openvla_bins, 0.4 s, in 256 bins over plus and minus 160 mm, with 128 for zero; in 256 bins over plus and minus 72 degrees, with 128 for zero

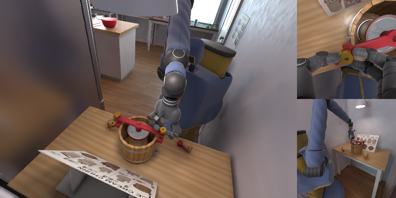R 65 147 635, -8 76 64, -72 -49 49, 26, tips 0 -26 159, 15 22 160, -15 23 159. Base. Camera 738, 8 -76 -65

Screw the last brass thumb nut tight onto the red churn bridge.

128 128 128 126 149 146 13 128 138 124 128 119 125 128 119 125 128 128 128
